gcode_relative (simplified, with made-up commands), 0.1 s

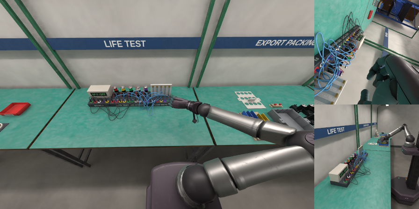R 550 20 247, 93 18 -32, -19 98 2, 11, tips 17 29 106, 17 66 108, 7 44 74, -10 41 66, -22 39 59. Base. Camera 20 150 782, 67 -2 -74, -3 -100 0

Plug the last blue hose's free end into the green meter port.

G91 G1 X-0.1 Y-0.4 Z0.2 A0.0 B0.0 C0.0 S11.5
